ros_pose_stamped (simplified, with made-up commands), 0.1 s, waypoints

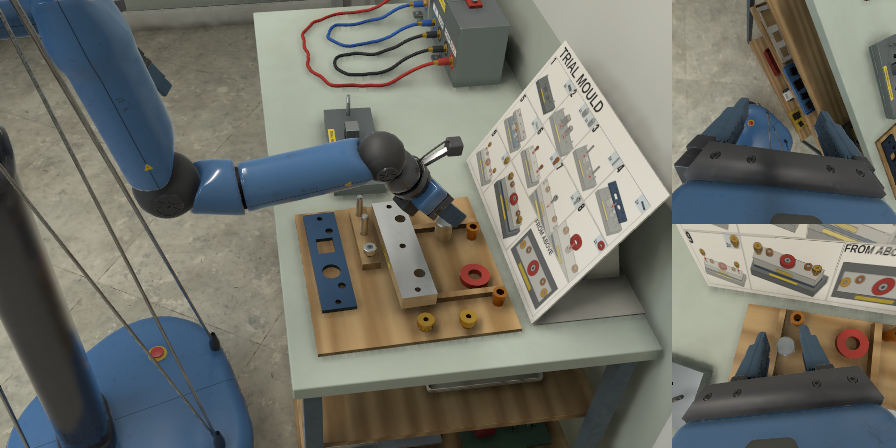R 598 -281 76, 64 6 -77, 9 -100 0, 44. L 200 233 124, 49 7 -87, 55 -80 24, 94. Base. Camera 34 -1085 968, 29 66 -69, 92 -40 0
right_pose: {position: {x: 0.5983, y: -0.2807, z: 0.0762}, orientation: {x: -0.939, y: -0.041, z: -0.340, w: 0.015}}
right_gripper: {position: 0.0436}
left_pose: {position: {x: 0.2000, y: 0.2334, z: 0.1236}, orientation: {x: 0.915, y: 0.314, z: 0.251, w: 0.046}}
left_gripper: {position: 0.0940}
base: {forward: 0.0000, left: 0.0000, turn_left: 0.000}

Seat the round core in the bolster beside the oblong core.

right_pose: {position: {x: 0.5977, y: -0.2802, z: 0.0706}, orientation: {x: -0.939, y: -0.046, z: -0.341, w: 0.018}}
left_pose: {position: {x: 0.2000, y: 0.2333, z: 0.1239}, orientation: {x: 0.915, y: 0.314, z: 0.251, w: 0.045}}
base: {forward: -0.0002, left: -0.0002, turn_left: 0.000}
